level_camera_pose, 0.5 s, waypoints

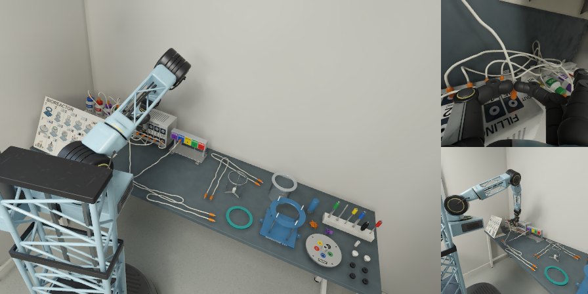R -345 1092 1448, -38 90 23, -83 -44 34, 0, tips 0 -14 158, 30 118 163, 0 9 160, -30 121 161. Base. Camera 2015, 11 62 78, 98 -17 0
R414773612462590523417456534000t500500500i500500500m500500500r500500500 B500500500

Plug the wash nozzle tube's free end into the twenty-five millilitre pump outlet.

R415773614460589520418455536000t500502499i500499501m500495498r500495504
